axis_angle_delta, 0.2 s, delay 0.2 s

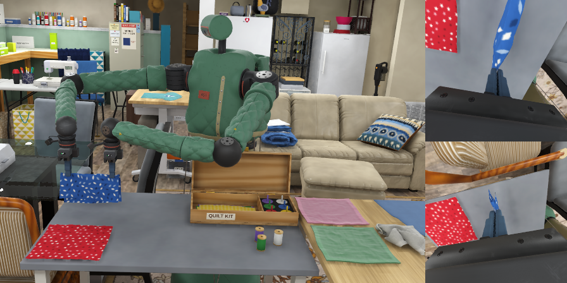R 749 -393 167, 0 0 -100, -89 -45 0, 2. L 668 -224 168, 0 0 -100, -89 -45 0, 2. Base. Camera 2055 880 836, -87 -40 -28, -43 90 5

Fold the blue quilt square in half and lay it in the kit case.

right position: -0.9 2.0 3.7; rotation: -0.40 0.92 0.01 1.4; gripper: 0.2
left position: -1.0 2.1 3.7; rotation: -0.22 0.95 0.22 1.2; gripper: 0.1
base: 0.0 0.0 0.0
